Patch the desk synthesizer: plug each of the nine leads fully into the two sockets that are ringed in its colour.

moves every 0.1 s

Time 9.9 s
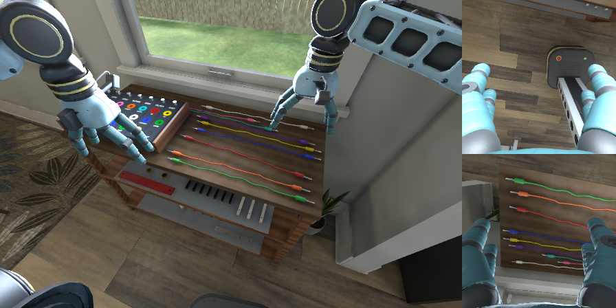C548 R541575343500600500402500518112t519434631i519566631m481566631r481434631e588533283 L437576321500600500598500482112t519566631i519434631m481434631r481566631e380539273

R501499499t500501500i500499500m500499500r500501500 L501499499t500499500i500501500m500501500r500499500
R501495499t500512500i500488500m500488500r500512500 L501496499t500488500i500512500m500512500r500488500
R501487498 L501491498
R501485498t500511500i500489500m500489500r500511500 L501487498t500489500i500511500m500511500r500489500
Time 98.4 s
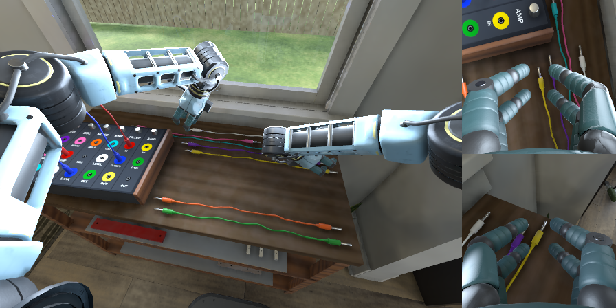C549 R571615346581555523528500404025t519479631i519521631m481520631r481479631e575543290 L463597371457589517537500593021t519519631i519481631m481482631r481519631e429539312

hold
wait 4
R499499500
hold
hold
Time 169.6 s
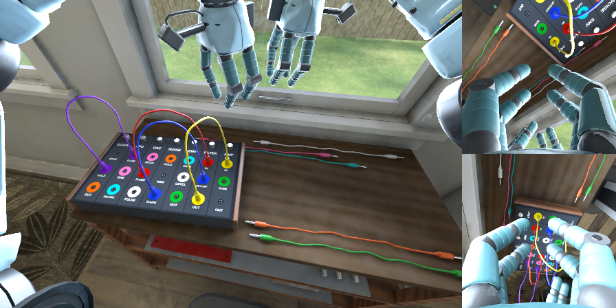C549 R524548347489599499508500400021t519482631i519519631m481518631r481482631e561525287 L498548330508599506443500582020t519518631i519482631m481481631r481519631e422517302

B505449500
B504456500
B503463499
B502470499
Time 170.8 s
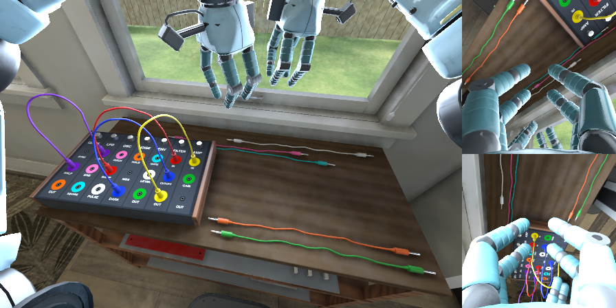C549 R524548347489599499508500400021t519482631i519519631m481518631r481482631e565525287 L499548330509599506443500582020t519518631i519482631m481481631r481519631e425518302

R507509499501500496500t500499500i500501500m500502500r500498500 L492499500500505501500
R513520501501499490500 L480499501500510503500
R524538503502498482500t500499500r500499500e513505500 L462498503499519505500
R535552505503498475500 L448497505498527507500e471506493
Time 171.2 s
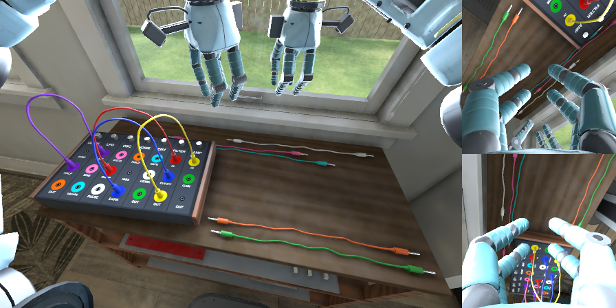C549 R529556348502600501509500400023t519481631i519519631m481520631r481480631e567526287 L491547331506600505454499589020t519518631i519482631m481481631r481519631e422519301

R543564507504498470500 L436497507498533508500e465499484
R547570507505497467500 L430496507498537509500e464492476
R548573507505497466500 L430496506498537510500e466489472
R549574507505497465500 L433496505498535509500e471489472
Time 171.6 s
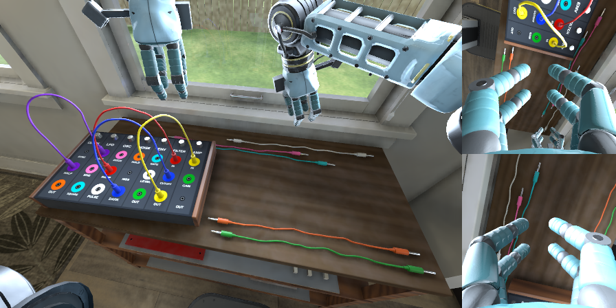C549 R545578351537593506512502401023t519480631i519520631m481520631r481480631e573530287 L469546333498600502493498600020t519518631i519482631m481481631r481519631e410517295

R550574507505497465500 L446497504498529508500e478490476
R550574508505496465500 L460498503499522506500e486492482
R548572508505496466500 L476498502499513504500
R545569507504497468500
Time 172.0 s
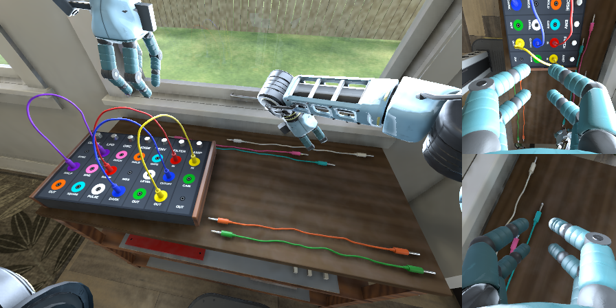C549 R562602354569572512516501401023t519480631i519520631m481520631r481480631e572539291 L456546335492600501516500599020t519518631i519482631m481481631r481519631e404515288

R537556505504497474500
R527541504503498481500
R516524502503498489500
hold
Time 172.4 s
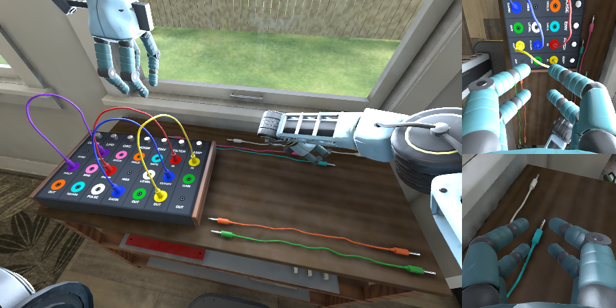C549 R571615355582556515518500402023t519480631i519520631m481520631r481480631e568549293 L456546335492600501517500599020t519518631i519482631m481481631r481519631e404515288

R503503499501499498500
hold
hold
R508507501501501495500
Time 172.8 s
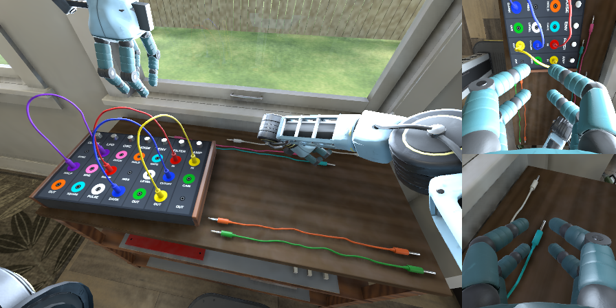C549 R571615356582555516519500402023t519480631i519520631m481520631r481480631e568550293 L456546335492600501517500599020t519518631i519482631m481481631r481519631e404515288

R515516503502502490500
R523527505503503484500e481540502
R525533506503503482500e478554499
R520534504503502485500e481554495
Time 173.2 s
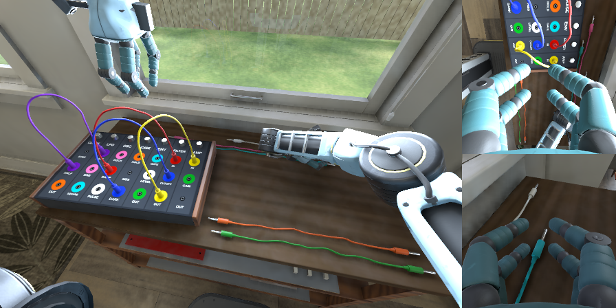C549 R578623358591540514515500401023t519480631i519520631m481520631r481480631e563560293 L456546335492600501517500599020t519518631i519482631m481481631r481519631e404515288

R512529501e486544494
R506519499
hold
hold
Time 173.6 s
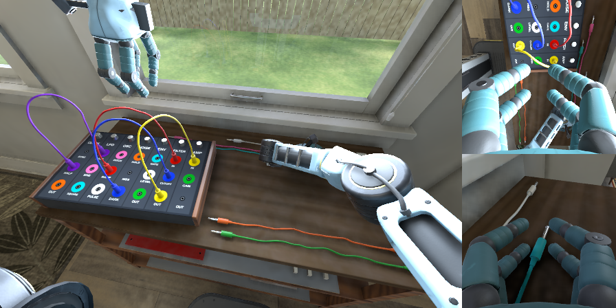C549 R580629358593535514515500401023t519480631i519520631m481520631r481480631e560571292 L456546335492600501517500599020t519518631i519482631m481481631r481519631e404515288

hold
hold
Rt500505500i500495500m500496500r500505500
hold
Rt500505500i500495500m500495500
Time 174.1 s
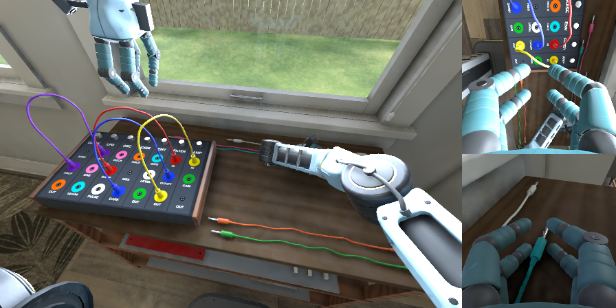C549 R580630358593535514515500401015t519485631i519516631m481518631r481484631e560571292 L456546335492600501517500599020t519518631i519482631m481481631r481519631e404515288

Rt500506500i500495500m500495500r500505500
Rt500505500i500495500m500495500r500505500
Rt500506500i500495500m500495500r500505500
Rt500506500i500495500m500499500r500499500
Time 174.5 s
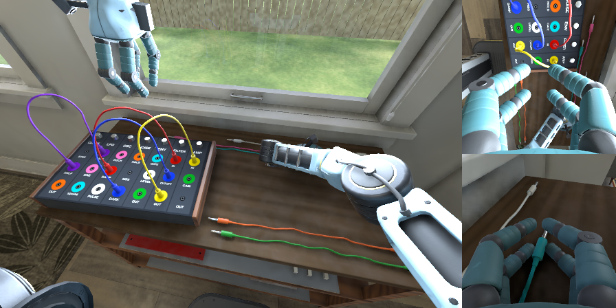C549 R580629358593535514515500401004t519491631i519511631m481515632r481487632e560571292 L456546335492600501517500599020t519518631i519482631m481481631r481519631e404515288

Rt500506500i500495500r500499500
Ri500495500
Rt500504498i500495497m500492497r500508497
Rt500515491i500478486m500474487r500525487
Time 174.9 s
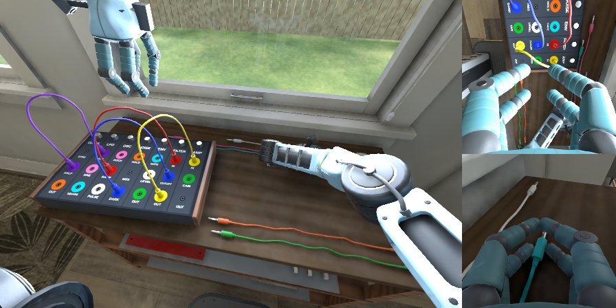C549 R580629358593535514515500401000t519495631i519508631m481514631r481487631e560571292 L456546335492600501517500599020t519518631i519482631m481481631r481519631e404515288

Rt500510494i500484491m500481492r500518492
Rt500502499i500495498m500492498r500506498
Rt500500499i500498499m500495498r500504499
Rt500500499r500504499
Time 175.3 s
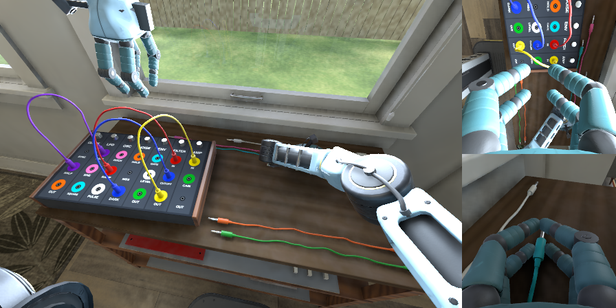C549 R580629358593535514515500401000t519494630i519507630m481514631r481488631e560571292 L456546335492600501517500599020t519518631i519482631m481481631r481519631e404515288

Rt500501499m500494498
R501499498
R501494498
R501489498
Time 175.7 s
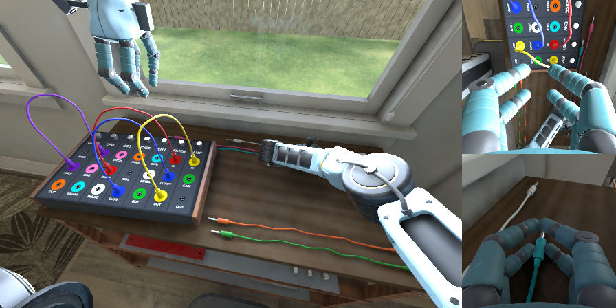C549 R580629358593535514515500401000t519494630i519507630m481514631r481487631e560570292 L456546335492600501517500599020t519518631i519482631m481481631r481519631e404515288

R501489499
hold
hold
R500498499500500499500
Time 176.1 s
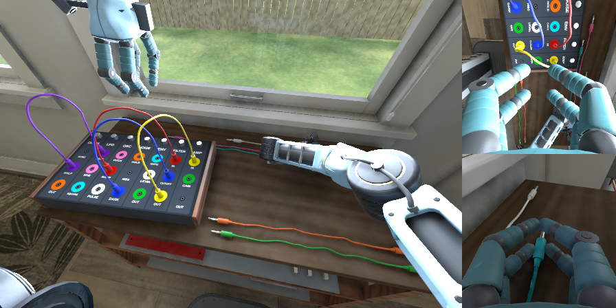C549 R580627358593535514515500401000t519494630i519507630m481514631r481487631e561568292 L456546335492600501517500599020t519518631i519482631m481481631r481519631e404515288

hold
hold
hold
Rt500486501i500513501m500492499r500506500
